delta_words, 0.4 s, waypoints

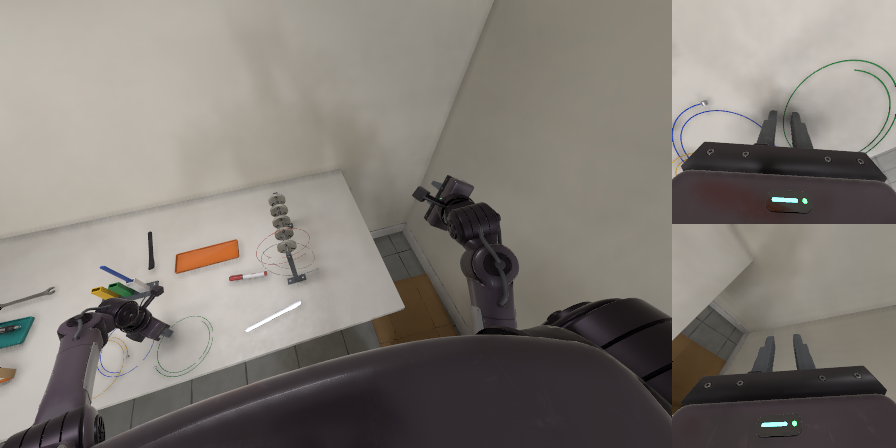R 254 455 436, 3 50 87, 33 -82 46, 26. L -553 834 175, 0 100 0, 92 0 -39, 20. Base. Camera 846, 0 81 59, 100 0 0

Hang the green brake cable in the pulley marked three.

R right 0 L down 1 tipaway 0 close 20 B500500500
